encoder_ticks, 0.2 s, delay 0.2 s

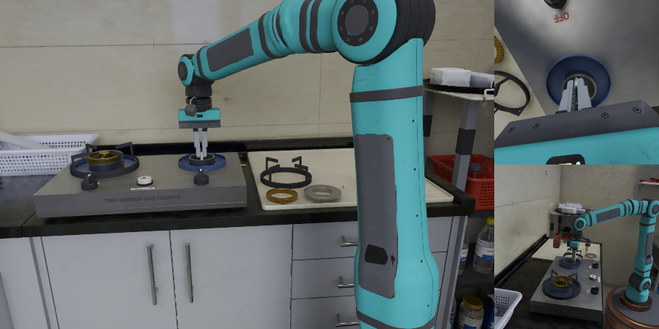R joints -32 3 102 0 75 32, 586 329 111, 0 0 -100, 0 100 0, 6. Camera -461 302 402, 95 -9 -30, -10 -99 -2
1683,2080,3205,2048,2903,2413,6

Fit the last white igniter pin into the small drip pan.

1683,2082,3214,2048,2893,2414,0
